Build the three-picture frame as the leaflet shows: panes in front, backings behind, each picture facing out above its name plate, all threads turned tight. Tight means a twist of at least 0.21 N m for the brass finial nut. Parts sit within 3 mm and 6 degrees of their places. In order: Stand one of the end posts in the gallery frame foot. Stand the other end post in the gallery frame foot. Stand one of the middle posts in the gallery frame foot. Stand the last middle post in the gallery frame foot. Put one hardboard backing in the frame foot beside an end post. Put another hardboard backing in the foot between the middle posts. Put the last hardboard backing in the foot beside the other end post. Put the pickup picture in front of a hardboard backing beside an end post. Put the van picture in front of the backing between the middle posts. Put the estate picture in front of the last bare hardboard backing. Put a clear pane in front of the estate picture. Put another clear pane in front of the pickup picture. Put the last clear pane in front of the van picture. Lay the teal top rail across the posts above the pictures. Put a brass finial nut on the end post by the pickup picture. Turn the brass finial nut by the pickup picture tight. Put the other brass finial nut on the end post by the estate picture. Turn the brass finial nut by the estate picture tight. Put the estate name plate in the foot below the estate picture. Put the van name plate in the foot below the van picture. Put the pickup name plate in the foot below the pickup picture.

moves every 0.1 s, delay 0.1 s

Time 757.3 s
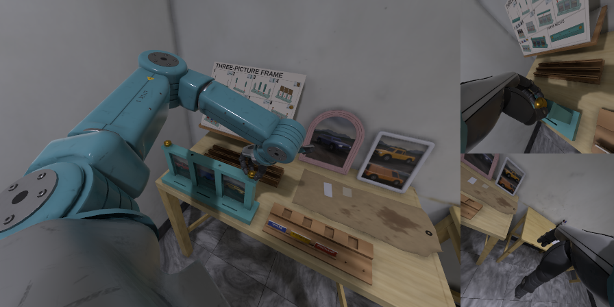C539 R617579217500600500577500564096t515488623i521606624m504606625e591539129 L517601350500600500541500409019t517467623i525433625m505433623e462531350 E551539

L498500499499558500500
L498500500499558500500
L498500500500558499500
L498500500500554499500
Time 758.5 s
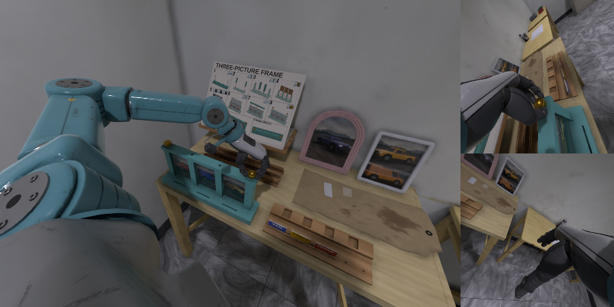C540 R617579217500600500577500564096t515488623i521606624m504606625e592539129 L515601351499600501401499514019t517467622i525433625m504433623e424540340 E551539

L501500501500553500500
L502500501500557500500
L502500500500558500500
L502500499500553500500
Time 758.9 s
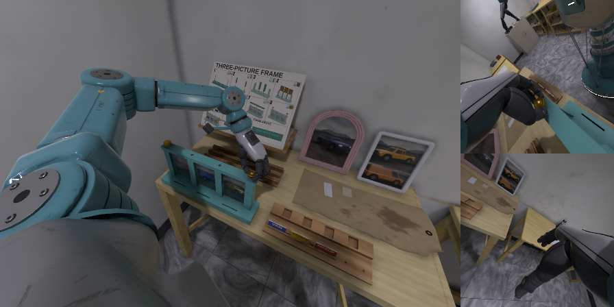C540 R617579217500600500577500564096t515488623i521606624m504606625e592539128 L516601351500600501436500577019t517467622i525433625m505433623e439537347 E551539

L502500499500545500500
L502500499500529501500
L501500499501512501500
hold
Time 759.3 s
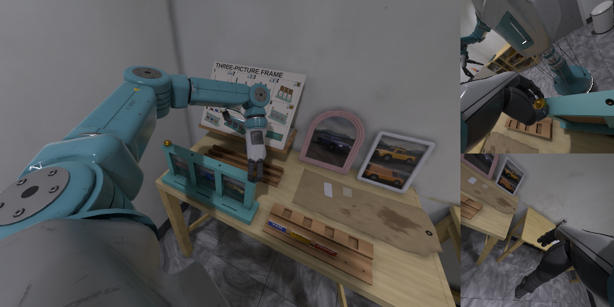C540 R617579217500600500577500564096t515488623i521606624m504606625e592539128 L516601351501600499493501600019t517468623i525433625m505434623e455538350 E551539

L500500499501500500500
hold
Lt497507500i500496500m500497499
Lt497508500
